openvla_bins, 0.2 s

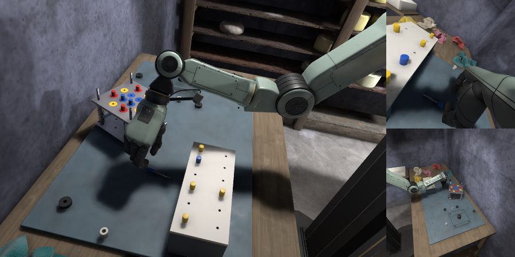R -124 85 715, -12 75 65, -42 56 -71, 11, tips 22 35 129, 24 77 131, 8 53 90, -14 49 80. Base. Camera 1493, 12 -75 -66

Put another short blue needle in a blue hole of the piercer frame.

127 138 137 129 125 125 24 128 128 128 127 129 128 128 128 128 128 128 128 128 128 128
